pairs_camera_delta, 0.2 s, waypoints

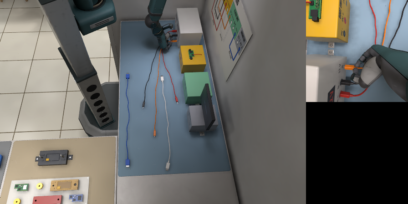R 115 -372 1377, 62 -25 74, -16 89 43, 0, tips 17 34 107, 19 54 109, 6 45 62. Base. Camera 1076, 1 -47 -88

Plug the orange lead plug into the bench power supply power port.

position x=+2 y=+0 z=+0 rotation rx=+0.0 ry=+0.0 rz=-0.1 grip=+1 thumb thumb_x=+2 thumb_y=+15 thumb_z=-8 index index_x=+3 index_y=-14 index_z=-10 middle middle_x=+0 middle_y=+0 middle_z=-1 | base forward=+0 left=+0 turn_left=+0.0
